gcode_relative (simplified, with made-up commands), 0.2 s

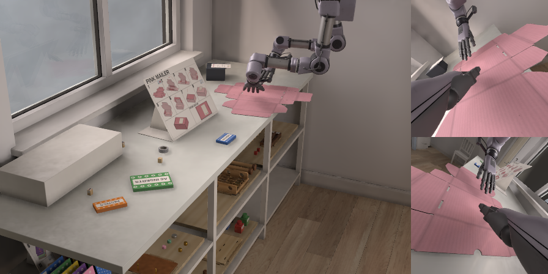R 315 -197 800, 1 0 -100, 51 86 0, 29, tips 56 104 74, 30 143 97, 5 154 102, -20 144 98, -44 120 89. L 363 119 800, 0 0 -100, -11 99 0, 28, tips 56 -103 74, 30 -141 100, 5 -152 104, -20 -145 98, -45 -123 84. Base. Camera 126 2822 1793, 17 -90 -41, -98 -18 1

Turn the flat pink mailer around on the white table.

T1 G91 G1 X-47.9 Y1.3 Z0.6 A-0.1 B0.2 C-7.8 S29.3
T2 G91 G1 X40.6 Y-4.8 Z0.9 A0.0 B-0.1 C-4.2 S27.2
T2 M100 (middle) 0.0 1.3 0.9
